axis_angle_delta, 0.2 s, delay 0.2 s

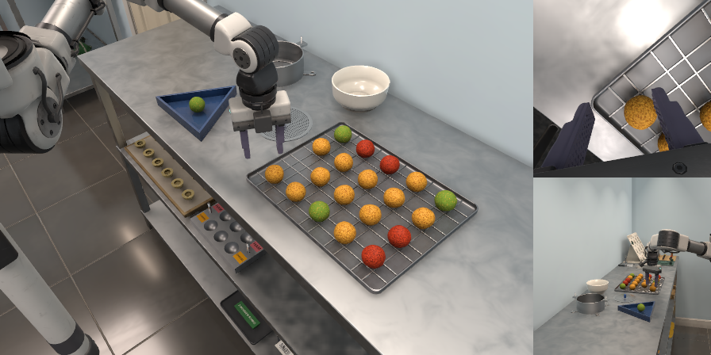R 597 -157 909, 1 0 -100, 79 -61 0, 57. Base. Camera 116 -661 1495, 50 52 -69, 68 -73 -6

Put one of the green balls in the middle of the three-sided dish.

position: 1.9 9.5 0.5; rotation: 0.83 0.44 0.34 0.1
base: 0.0 0.0 0.0
